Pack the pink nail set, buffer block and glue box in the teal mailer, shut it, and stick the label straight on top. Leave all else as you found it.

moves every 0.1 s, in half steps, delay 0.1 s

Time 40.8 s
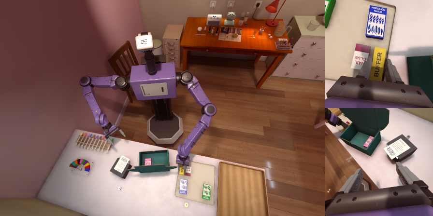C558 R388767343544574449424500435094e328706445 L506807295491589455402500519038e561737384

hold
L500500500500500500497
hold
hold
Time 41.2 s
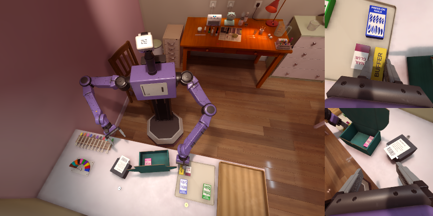C558 R388767343544574449424500435094e328706445 L506807295491589455402500519033e561737384

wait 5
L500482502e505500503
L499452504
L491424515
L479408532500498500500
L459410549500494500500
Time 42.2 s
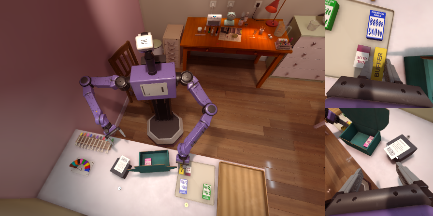C558 R388767343544574449424500435094e328706445 L506801296491589455402500519033e563736385

L436418559500492500500
L412434553500488500500
L389454536502486500500
L372472517502484500500e413498448
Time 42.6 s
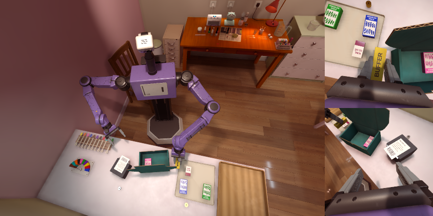C558 R388767344544574449424500435094e328706445 L497787305493589454401500515033e565730383

L367488502500484500500
L364496493500484500500
L368500490500484500500
L376502490500484500500
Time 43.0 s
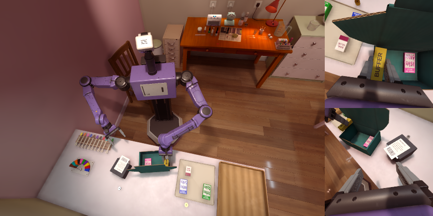C558 R388767343544574449424500435094e328706445 L475784306498589454400500505033e548729375

L392502490500486500500
L422500493498490500500
L458500496
hold
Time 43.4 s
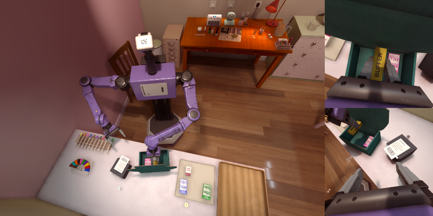C558 R388767343544574449424500435094e328706445 L458784305501589455400500498033e528729370

hold
hold
hold
L498536499
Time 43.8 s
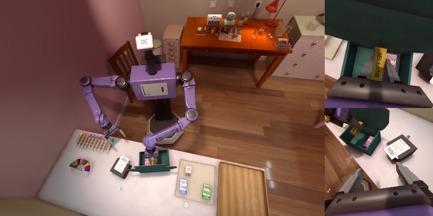C558 R388767343544574449424500435094e328706445 L454784304502589454400500496033e527729370

L500574498
L500602500
L502604500
L500590500500500502500
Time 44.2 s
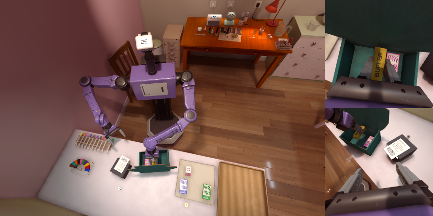C558 R388767343544574449424500435094e328706445 L454793304502589454400500496033e525733372

L500570500
L500544500
L500522502500500500509
L500508500
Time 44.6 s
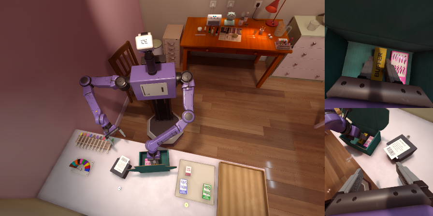C558 R388767343544574449424500435094e328706445 L454807304501589454400500496033e522739374

hold
hold
hold
hold
L500462502e511490495
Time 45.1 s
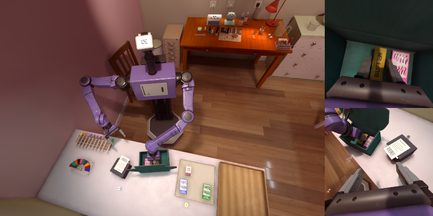C558 R388767343544574449424500435094e328706445 L454808304502589454400500496042e521740374

L502422501
L511386501
L527378501502502500500
L562400507504506499500
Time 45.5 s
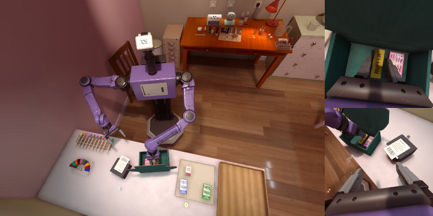C558 R388767343544574449424500435094e328706445 L454798304501589454400500496042e525736373

L597434511504512499519
L627470514504516499500
L639492513504516499500e631498538
L643504510506516499500
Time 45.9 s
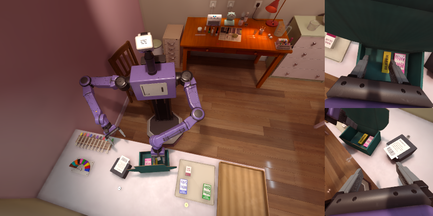C558 R388767343544574449424500435094e328706445 L468784306499590455400500502061e541729372

L643510504506516499500
L640516492506516499500
L636520476506516500500
L629524456504516501500
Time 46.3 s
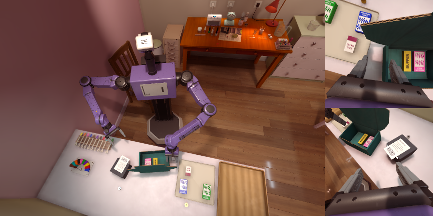C558 R388767343544574449424500435094e328706445 L491786306496591458401500511061e560729380

L621528441504514499500
L604528437504512499500e509508510
L583524442502508500500
L550516463
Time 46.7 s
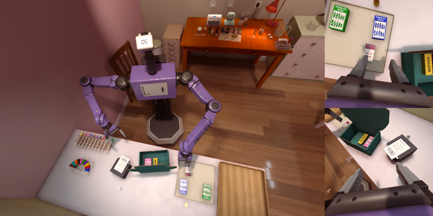C558 R388767343544574449424500435094e328706445 L512790298492592461402500520061e567729385

L524508482500502500500
hold
L502500500
hold
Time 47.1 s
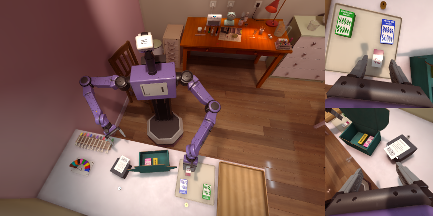C558 R388767343544574449424500435094e328706445 L519792293491592462402499522061e566730385

hold
L501524496500500500497
L500548492500500498496
L500566490
L497564488500500498497
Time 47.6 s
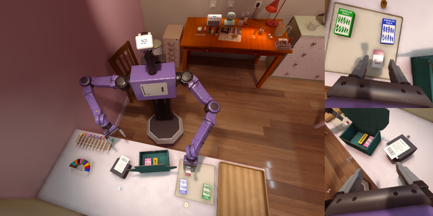C558 R388767344544574449424500435094e328706445 L519795292491592462402500522057e565731385

L500558490
L498548492498500500497
L499534496
L499520496498500500497
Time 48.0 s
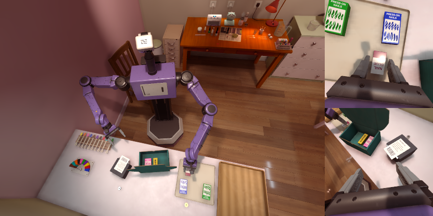C558 R388767343544574449424500435094e328706445 L518806290492592462402501522051e561735383

L500508498500500500500
L500504498500500500497
L500500500
L500500500500500500497
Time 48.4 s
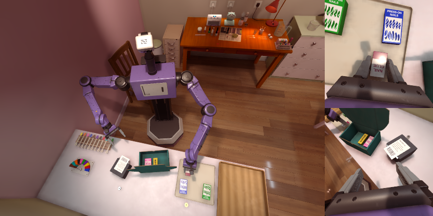C558 R388767343544574449424500435094e328706445 L518808290492592462402500522045e560736383

hold
L500500500500500500497
hold
L500500500500500500497
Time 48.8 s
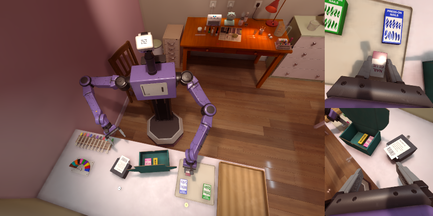C558 R388767343544574449424500435094e328706445 L518808290492592462402500522039e560736383

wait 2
L499482502
L497454503
L486430512500498500500
L468420529500494500500
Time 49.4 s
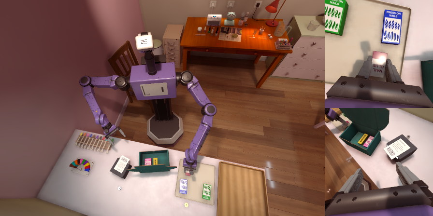C558 R388767343544574449424500435094e328706445 L518806290492592462402500522038e561735383

L447426550500492500500e524476506
L430432565500490500500e518484506
L415440571500488500500e506486499
L403446565500486500500
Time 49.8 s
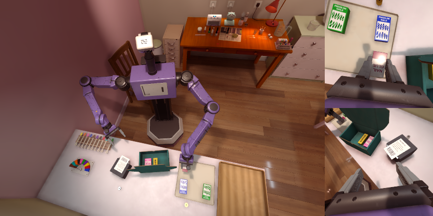C558 R388767343544574449424500435094e328706445 L511793297493592461402500518038e565731384

L391458552502484500500
L381470536502482500500
L375484519502480500500
L373494503500480500500
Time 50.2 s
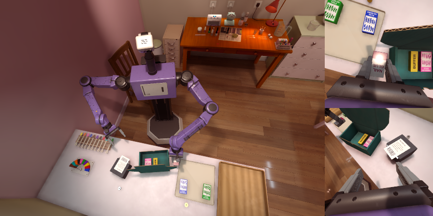C558 R388767344544574449424500435094e328706445 L496786306496592461401500511038e560728380

L381500493500482500500
L397502491500486500500
L426502492500490500500
L458502496
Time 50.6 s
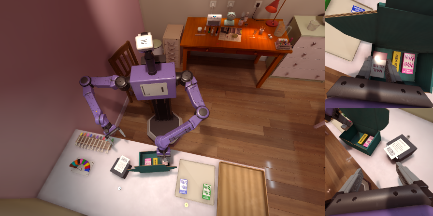C558 R388767343544574449424500435094e328706445 L473785306501592461400501498038e543728373

hold
hold
hold
hold
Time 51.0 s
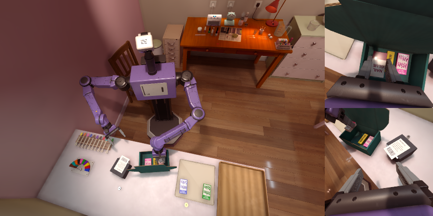C558 R388767343544574449424500435094e328706445 L468785306502592461400501496038e538728371

L500536500
L500572500499500502500e490546511
L500600500
L502600500
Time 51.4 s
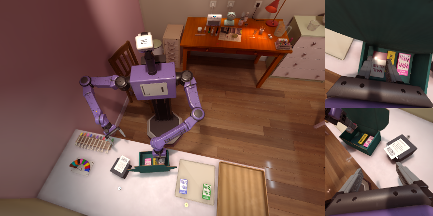C558 R388767344544574449424500435094e328706445 L468790306502592461400501496038e537730372

L500588500
L498570500
L498544500
L502522500500498500509
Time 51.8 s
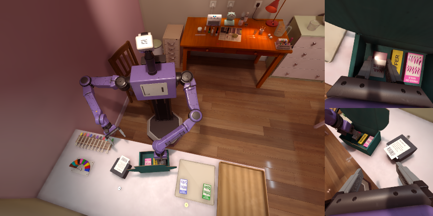C558 R388767343544574449424500435094e328706445 L468805305501592461400500496038e534739375

hold
hold
hold
hold
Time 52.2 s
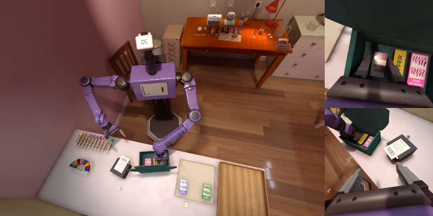C558 R388767343544574449424500435094e328706445 L468808305502592461400500495047e534740375

hold
R505500486500496500460 L500464500
R510498473500490500460 L502428501498502500500
R516498457500484498460 L513396501496510501500
R520496448500480498463 L527390501495520503477
R522496439500478498500 L542402502493532506500
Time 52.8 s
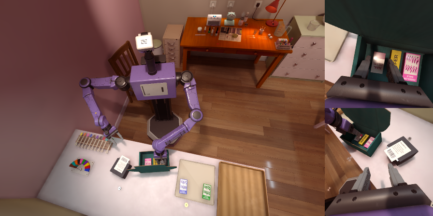C558 R389767341546574451426500432052e328708440 L468801306501592460400499496047e537735374

R523496435498476499500 L552422503491538506500e593478524
R524496432498474499500 L557442504490542509500
R524496432498474499500 L557454506490544509500
R524496432500476498500 L557458506490544509500
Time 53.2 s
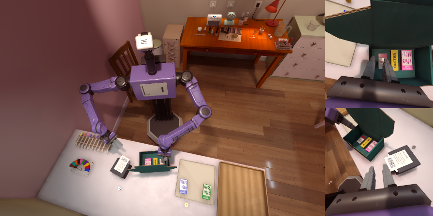C558 R393766329554573458438501422024e329712428 L476784306489589457402496517024e552730377

R524498432500476498500 L557460506489546507500
R524496432500476498500 L557460506489544507500
R522496431498474499500 L555462505490544509500
R522496431498474499500 L552464503490544509500
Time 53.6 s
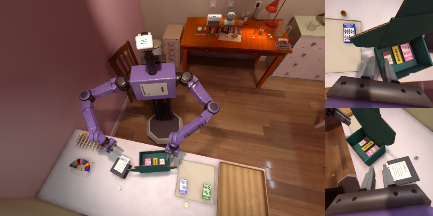C558 R397766318560573466450502413024e333715413 L486777307473586456410494543024e566729384

R522498433498474499500 L549464500490546509500
R522496433500476498500e552518419 L546466495490546509500
R522496433500476500500 L543470489490544509500
R521498435500478500500 L535474485488544509500
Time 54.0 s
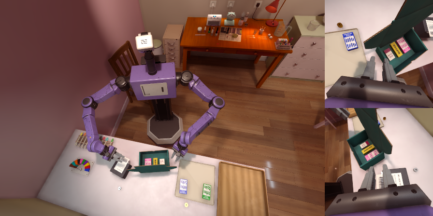C558 R400765306565572476464501407024e340717399 L494771307458582460424493565024e574726391

R521498437498478499500 L530476478487544507500
R518498446498480499500 L521480470487546507500
R515498453498484499500 L516482463489546507500
R511498462498486500500 L510488456490544509500
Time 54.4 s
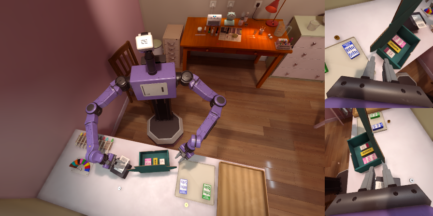C558 R404765295569571485477501403024e351719386 L500767304445577467444495582024e576726392

R509500469500490500500 L505488453490544509500
R505500480 L502490456490538509500
R503498489500496500500 L501492465489532507500
R500498498 L501496479493520504500
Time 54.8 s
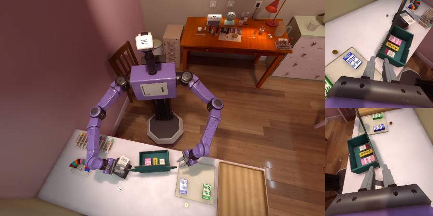C558 R406765290570571489484501401024e360718379 L501765296434572479466497594024e569726386

hold
hold
hold
hold
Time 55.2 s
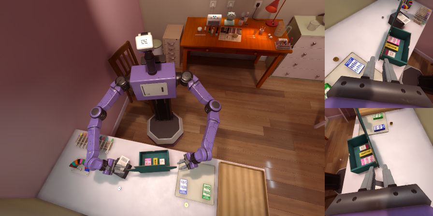C558 R406765289570571490485501401024e361718378 L501764294431570482475500597024e566726383

R516516498500502500500 L486516495
R531530499 L471532493501502498500
R545544497 L457546492
R547546499 L453548493
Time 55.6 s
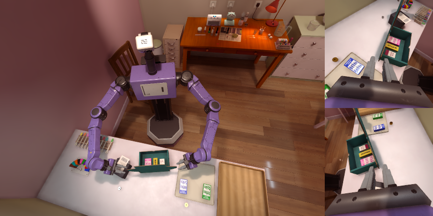C558 R407766289570571489484501401024e362719378 L500766293431570482475500597024e564727382

R541542508 L458542504
R534530520 L465532517
R520518522 L480518519
hold
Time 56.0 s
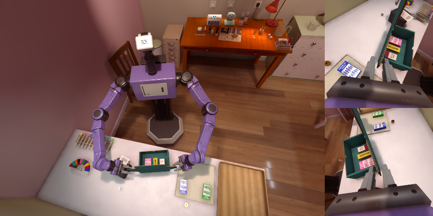C558 R415774290570571489484501401024e363723378 L492774293432571484476499597024e560730381

hold
hold
hold
hold
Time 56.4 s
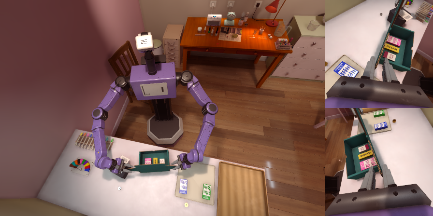C558 R416775292570571489484501401024e361723379 L491775295432571483476499597024e561730381

R500498500498500500496 L500498502500500500496
hold
R500500500500500500496 L500500500500500500496
R500500500500500500496
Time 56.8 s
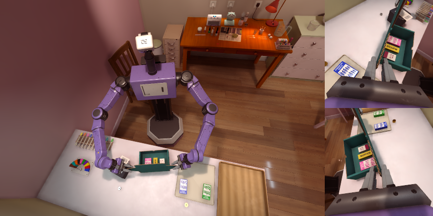C558 R416775292570571489484500401020e361723379 L491775295432571483476499597020e561730381

R500500500500500500496 L500500500500500500496
R500500500500500500496
R499500502500500500496 L500498500500500500497
R500500502 L500500500
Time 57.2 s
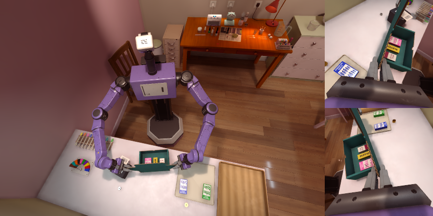C558 R416775292570571489484500401012e361723379 L491775295432571483476499597012e561730381

R500500500500500500497 L500500500500500500497
R500500500
hold
hold
